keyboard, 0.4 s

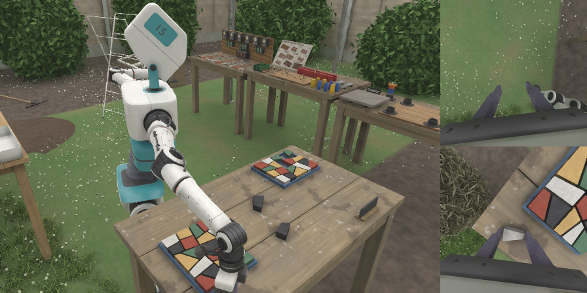R 37 840 612, 0 100 0, 32 0 95, 62. L -349 803 2012, 0 100 0, 75 0 -66, 68. Base. Camera 873, 1 47 88, 100 -1 0

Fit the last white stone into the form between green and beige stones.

R> r8 x14
